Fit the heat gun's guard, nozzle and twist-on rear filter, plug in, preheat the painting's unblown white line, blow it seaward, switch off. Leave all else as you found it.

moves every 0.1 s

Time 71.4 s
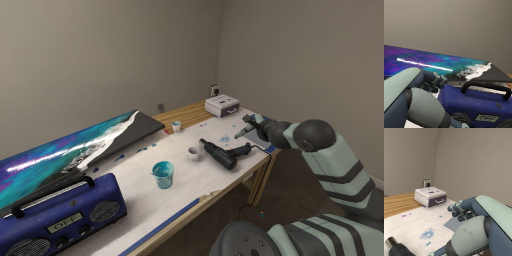C533 R553579375454571553553474581081t513490603i518589604m503590605r489590602e602585284 L400581270559539571578495437081t513510603i518411604m503410605r489410602e420543149 E438531

R500500497 L502501498
R500494497 L497499495
R501490497e494486521 L498493495e493489528
R501484496e495479521 L499486495e492482529
R501477496e494473522 L500480495e492476529
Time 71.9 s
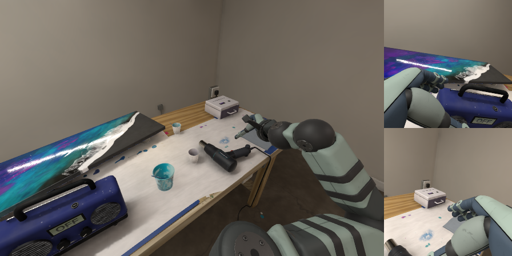C533 R553579375453570553553474581081t513490603i518589604m503590605r489590602e602586284 L399580269559540570578495438081t513510603i518411604m503410605r489410602e420544149 E438531

R500472496e494469524 L500476495e493473529
R500471497e494467524 L499474496e494472530
R500475497e494471523 L499478496e493474530
R500477497e494473523 L499480496e492475530
R500477497e494473523 L499480496e492475530
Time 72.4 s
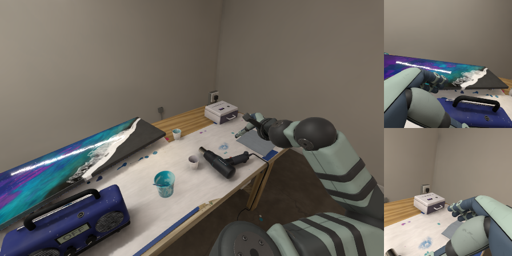C533 R553577375453570553553474581081t513490603i518589604m503590605r489590602e602585284 L399579269559540570578495438081t513510603i518411604m503410605r489410602e421544148 E438531

R501477497e494472523 L499480496e492475531
R501478497e494473523 L499481495e492475531
R501477496e494473523 L499480495e492475531
R500478496e494473523 L499481495e491476531
R500476496e494472524 L499480495e491475531
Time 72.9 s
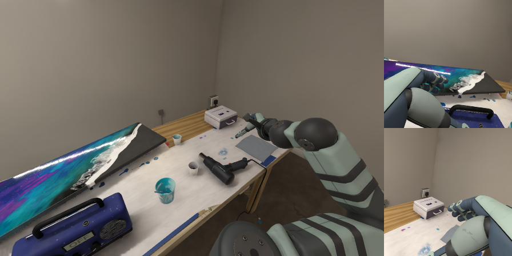C533 R554577375453570553553474581081t513490603i518589604m503590605r489590602e602585283 L400579269559540570578495438081t513510603i518411604m503410605r489410602e421544147 E438531

R500478497e494473524 L499482495e491475532
R501483497e494477523 L499486495e490477533
R501491497 Le490485533
hold
hold
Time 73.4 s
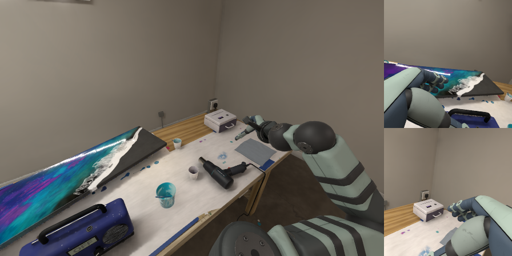C533 R554579375453570553553474581081t513490603i518589604m503590605r489590602e602585282 L400581268559540570578495438081t513510603i518411604m503410605r489410602e420544147 E438531

hold
hold
hold
L499500495 E511502
E535505
E567510
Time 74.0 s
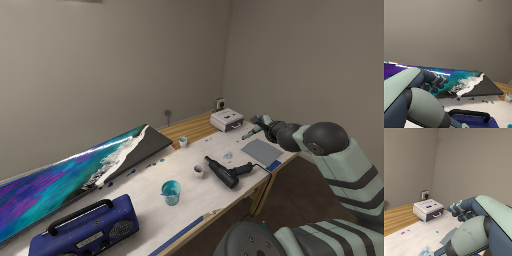C533 R564579371457570556559474577081t513490603i518589604m503590605r489590602e606585276 L403581276564540566573495432081t513510603i518411604m503410605r489410602e415543154 E442532

E600514
E628519
E647522
E655523
E653522
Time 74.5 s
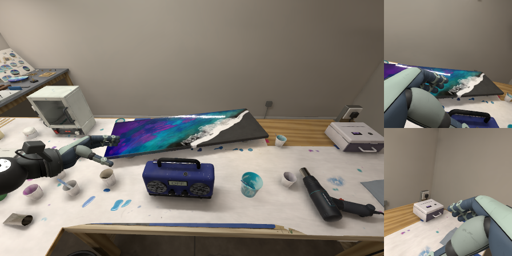C539 R642577301503570571594474521081t513490603i518589604m503590605r489590602e613583201 L458579332591540510513495401081t513510603i518411604m503410605r489410602e389541230 E482538

E639520
E614517
E582512
E548507
hold
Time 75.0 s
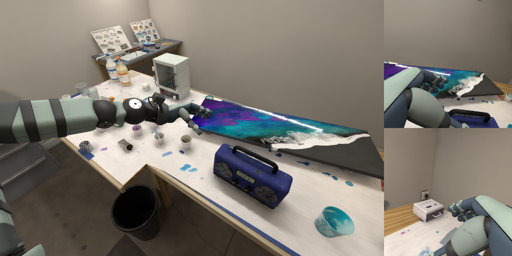C543 R661575227537570561593474473081t513490603i518589604m503590605r489590602e587582154 L514577343585540464463495407081t513510603i518411604m503410605r489410602e404540287 E511542

hold
hold
hold
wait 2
E496502
E477512
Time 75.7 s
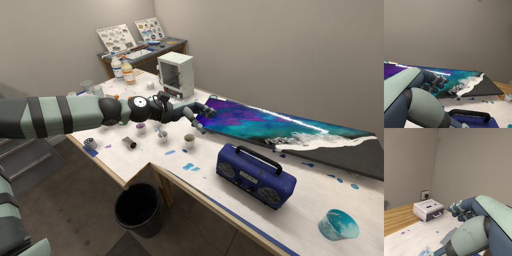C543 R660575226538570560593474472081t513490603i518589604m503590605r489590602e586581153 L515577343584540464463495407081t513510603i518411604m503410605r489410602e405540288 E512542

E447528
E411547
E383563
E368571
E369571
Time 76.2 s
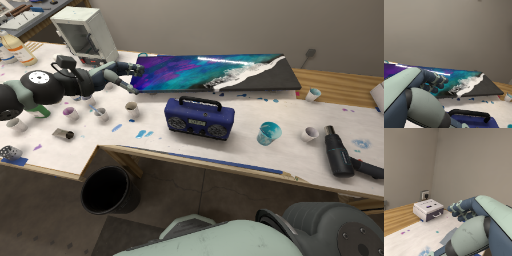C559 R643570305504570571594474521081t513490603i518589604m503590605r489590602e613576206 L459572337591540509512495401081t513510603i518411604m503410605r489410602e389535236 E483558

E386561
E418544
R498497496
hold
hold
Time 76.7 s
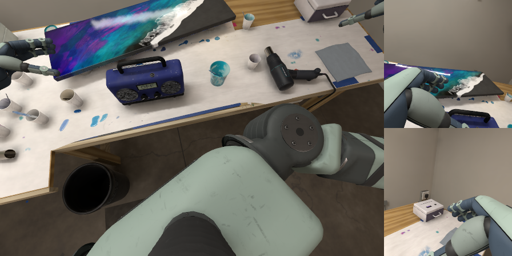C570 R610567351479570568582474552081t513490603i518589604m503590605r489590602e616573248 L426569318583540540546495411081t513510603i518411604m503410605r489410602e395532199 E462569

hold
hold
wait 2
B501500502
B505499509
B510497520
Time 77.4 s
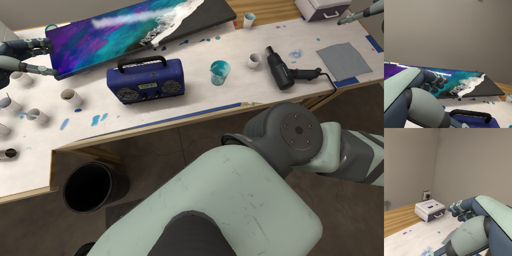C570 R609567352479570568581474552081t513490603i518589604m503590605r489590602e616573248 L425569318582540541546495411081t513510603i518411604m503410605r489410602e395532200 E462569

B516495532
B523494543
B528493552
B533493561
R498499499 L498502499 B537492569
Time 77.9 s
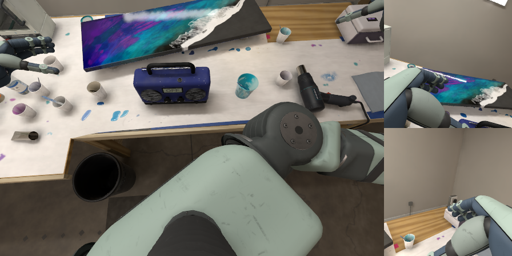C570 R609567354478570568581475552081t513490603i518589604m503590605r489590602e617573246 L425569320582540540546495411081t513510603i518411604m503410605r489410602e395532202 E462569

B539491574
B542491579
B542491581
B542491585
L498498496 B540491583
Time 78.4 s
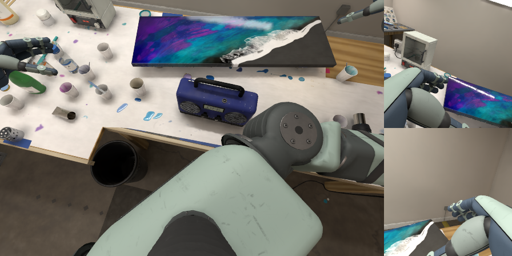C570 R608567353478570568582475552081t513490603i518589604m503590605r489590602e613572246 L423567319582540540546496411081t513510603i518411604m503410605r489410602e390531203 E462569

B539492579
B539492574
R480492499 B538492569
L493501497 B535492562
R500495493501499502500 B529493553
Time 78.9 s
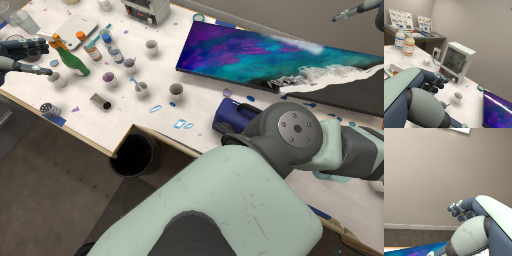C570 R605566353480571567581474552081t513490603i518589604m503590605r489590602e616568248 L421569319583539540546494411081t513510603i518411604m503410605r489410602e393532201 E462569

R505496492 B522495544
B516496533
B511497522
R494496497501499500500 B506498511
hold
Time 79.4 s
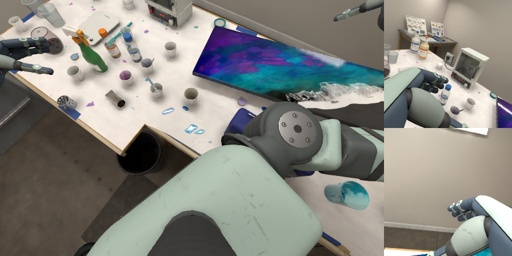C570 R605566353479570568581474552081t513490603i518589604m503590605r489590602e613569252 L422568319582540541546495411081t513510603i518411604m503410605r489410602e391532201 E462569

B501500501
B501500503
R498497496 B502499505
B503499506
L496502499500500500500 B505499508
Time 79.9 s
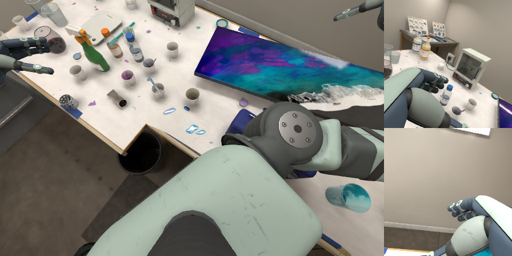C570 R605566354479570568581474552081t513490603i518589604m503590605r489590602e612569252 L421568320582540541546495411081t513510603i518411604m503410605r489410602e390532202 E462569

B505498510
B506498511
B506498512
B507498513
B507498514
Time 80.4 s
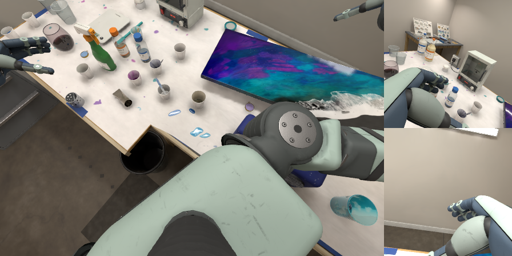C570 R605566354479570568581474552081t513490603i518589604m503590605r489590602e613569252 L422568320582539540546495411081t513510603i518411604m503410605r489410602e391532202 E462569

B508498515
B509498516
B509498517
B509498518
B509497518
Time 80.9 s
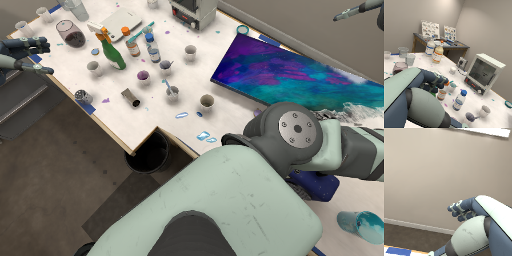C570 R605566354479570568581474552081t513490603i518589604m503590605r489590602e613569251 L421568320582540540546495411081t513510603i518411604m503410605r489410602e391532202 E462569

B509497518
B510497519
B510498519
B510497519
B509497518
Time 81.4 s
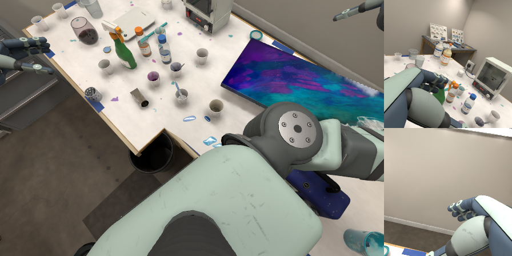C570 R605566354479570568581474552081t513490603i518589604m503590605r489590602e613569251 L421568320583539540546495411081t513510603i518411604m503410605r489410602e390532202 E462569

B509497518
B509498517
B509498516
B508498515
R494496497 B507498515
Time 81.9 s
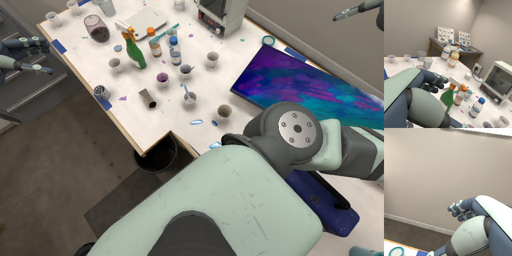C570 R605566354479570568581474552081t513490603i518589604m503590605r489590602e612569252 L421568320582539540546495411081t513510603i518411604m503410605r489410602e390532202 E462569

B507498514
B507499512
B506500510
B505500509
B504500509
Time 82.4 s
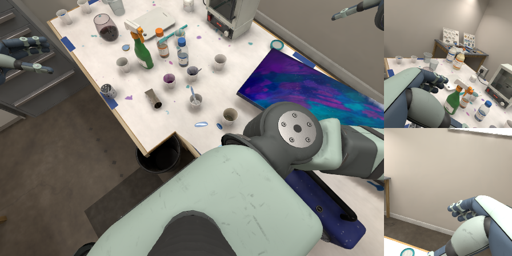C570 R604566355479570568581474552081t513490603i518589604m503590605r489590602e612568255 L420568321582540541546495411081t513510603i518411604m503410605r489410602e390533205 E462569

B504500507
B503500505
B502500504
L498501499
hold
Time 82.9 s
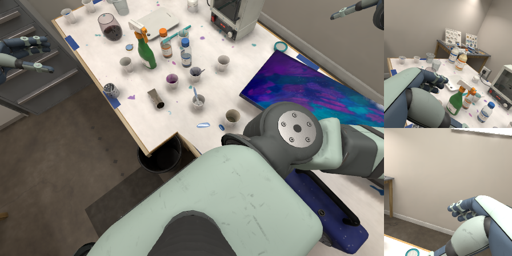C570 R604566356478570568581474552081t513490603i518589604m503590605r489590602e612568257 L420569322582540540546495411081t513510603i518411604m503410605r489410602e389533206 E462569

hold
R495497499 L500501497
R495498499
L499501498
hold
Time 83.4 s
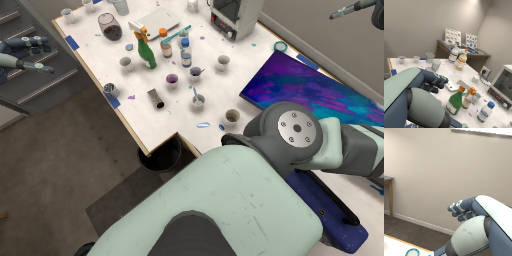C570 R604566356478570568581474552081t513490603i518589604m503590605r489590602e612568257 L421569322582540541546495411081t513510603i518411604m503410605r489410602e389533206 E462569

hold
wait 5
L501501497
hold
hold
hold
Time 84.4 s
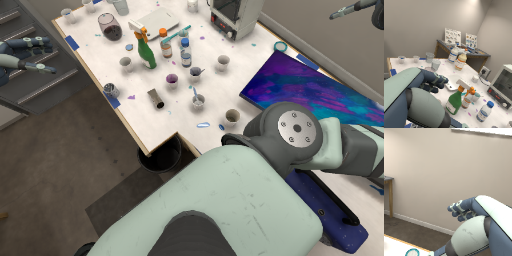C570 R604566356478570568581474552081t513490603i518589604m503590605r489590602e611568257 L421569321582540541546495411081t513510603i518411604m503410605r489410602e389532206 E462569

hold
E496496
E481477
E460450
E444429
E443428
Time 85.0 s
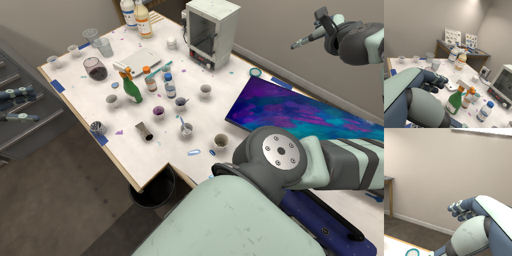C558 R583569367468570564572474565081t513490603i518589604m503590605r489590602e607571270 L409572303575540553560495420081t513510603i518411604m503410605r489410602e396535184 E453557

E460449
hold
hold
hold
hold
hold
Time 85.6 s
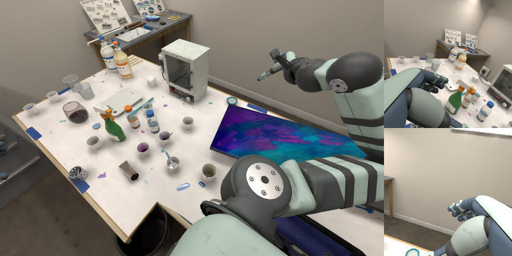C551 R569571372461570560564474572081t513490603i518589604m503590605r489590602e602573278 L402574290569540561568495427081t513510603i518411604m503410605r489410602e402538170 E447550

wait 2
Rr500499500
Ri501500500m501500500r500483501
Ri502500500r501456489
Rm502500500r502447464
Rr502463455
Rr501487465
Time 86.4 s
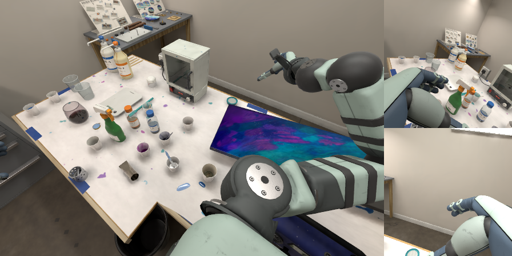C551 R569571372461570560564474572081t513490603i520589604m505590605r491535572e602573278 L402574290569540561568495427081t513510603i518411604m503410605r489410602e402538170 E447550

hold
Rr500500495
hold
R497498498
R496500501499499501500
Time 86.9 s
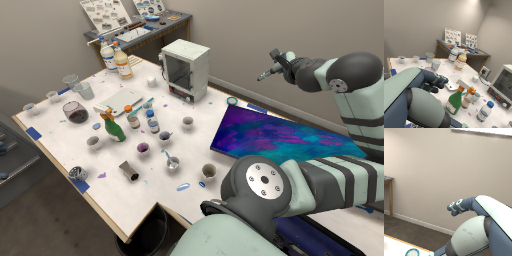C551 R569572372461570560564474572081t513489603i520589604m505590605r491534556e602573279 L402574290569540561568495427081t513510603i518411604m503410605r489410602e402538170 E447550

R496503507498497502500
R495506513497496503500
R494510519496496503500e494515527
R493513523495495503500e491516533
R491517528494494502500e489516536
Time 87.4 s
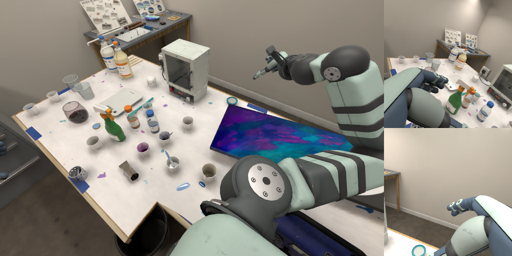C551 R567577381455572553561481577081t513489603i520589604m505590605r491534556e601577287 L402574290569540561568495427081t513510603i518411604m503410605r489410602e402538170 E447550

R489521532493493502500e487513537
R487524534492493501500e484512540 L498501497
R485527536492492500500e481509541
R483529537492492498500e478505542
R483529537493492496500e476500541
